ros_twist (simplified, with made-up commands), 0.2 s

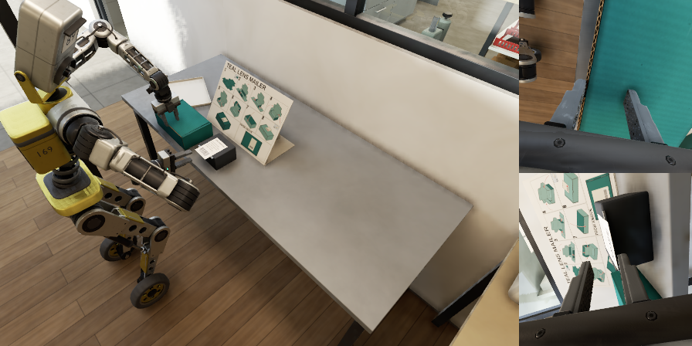R 345 -203 876, 98 -3 -17, -17 1 -99, 30. L 421 49 867, 6 0 -100, 100 -2 6, 46. Base. Camera -65 -1068 1791, 45 49 -74, 74 -67 0

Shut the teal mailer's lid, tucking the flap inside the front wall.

right_twist: {linear: {x: 0.000, y: 0.000, z: 0.000}, angular: {x: 0.00, y: 0.00, z: 0.00}}
right_gripper: {position: 0.030}
left_twist: {linear: {x: 0.003, y: -0.002, z: -0.003}, angular: {x: 0.00, y: 0.00, z: 0.00}}
left_gripper: {position: 0.046}
cmd_vel: {linear: {x: 0.000, y: 0.000}, angular: {z: 0.00}}
